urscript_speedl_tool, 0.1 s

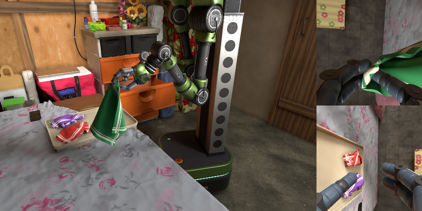R -208 450 1349, -56 31 -77, -19 -95 -25, 36, tips 0 -27 145, 12 26 147, -12 26 147. L -180 290 879, -92 21 -33, 20 98 7, 0, tips 0 8 143, 12 -5 146, -12 -4 147. Base. Camera 1192, 0 41 91, 100 0 0

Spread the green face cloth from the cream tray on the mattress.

speedl(in_tool([0.000, 0.000, 0.000, 0.00, 0.00, 0.00]), a=5) # right
rq_move(183) # right
set_thumb([0.000, 0.000, 0.000]) # right
set_index([0.000, 0.000, 0.000]) # right
set_middle([0.000, 0.000, 0.000]) # right
speedl(in_tool([0.000, 0.000, 0.000, 0.00, 0.00, 0.00]), a=5) # left
rq_move(255) # left
set_thumb([0.000, 0.000, 0.000]) # left
set_index([0.000, 0.000, 0.000]) # left
set_middle([0.000, 0.000, 0.000]) # left
set_base([-0.026, 0.198, 0.56])
